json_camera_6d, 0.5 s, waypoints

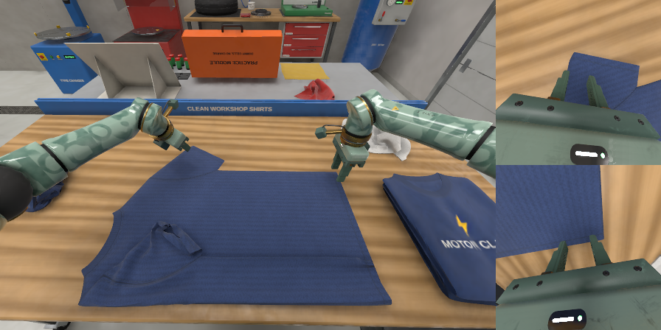R 278 21 606, 0 72 70, 0 -70 72, 43. L -230 -70 692, 13 25 96, 84 49 -23, 34. Base. Head 0 46. Camera 1333, 0 -70 -72
{"right": {"position": [0.278, 0.021, 0.606], "rotation": [-1.000, 0.002, 0.005, 0.002, -0.698, 0.716], "gripper": 0.043}, "left": {"position": [-0.230, -0.070, 0.692], "rotation": [0.526, -0.838, 0.145, 0.841, 0.487, -0.234], "gripper": 0.034}, "base": [0.000, 0.000, 0.000], "head": [0.000, 0.799]}

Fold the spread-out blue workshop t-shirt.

{"right": {"position": [0.292, 0.009, 0.630], "rotation": [-1.000, 0.003, 0.005, 0.001, -0.701, 0.713], "gripper": 0.043}, "left": {"position": [-0.216, -0.092, 0.724], "rotation": [0.090, -0.994, 0.058, 0.996, 0.089, -0.034], "gripper": 0.034}, "base": [0.000, 0.000, 0.000], "head": [0.000, 0.799]}
